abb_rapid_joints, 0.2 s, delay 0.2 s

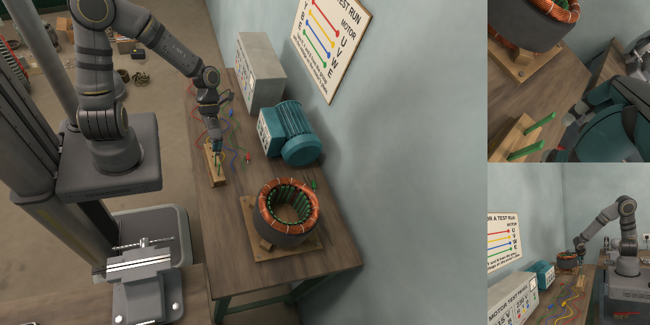R joints -87 21 -74 132 -23 53 117, 355 -25 962, 0 -4 -100, 1 -100 4, 19, tips 13 18 104, 13 61 105, 5 37 63. Torso joints 579. Base. Camera 241 -567 1653, 22 55 -81, 97 -23 11
MoveAbsJ [-86.5,21.0,-73.6,131.8,-22.8,53.2,117.1], vmax, fine, tool0;
g_MoveTo 18.7;
Set_thumb [12.5,17.7,104.4];
Set_index [13.2,61.3,105.4];
Set_middle [5.0,36.7,62.6];
Set_torso [579.2];
Set_base [0.0,0.0,0.0];

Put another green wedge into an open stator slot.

MoveAbsJ [-82.6,23.4,-70.1,132.2,-20.2,50.5,116.6], vmax, fine, tool0;
g_MoveTo 18.9;
Set_thumb [12.7,17.7,104.4];
Set_index [13.1,61.4,105.3];
Set_middle [4.9,36.8,61.9];
Set_base [0.2,0.0,0.0];
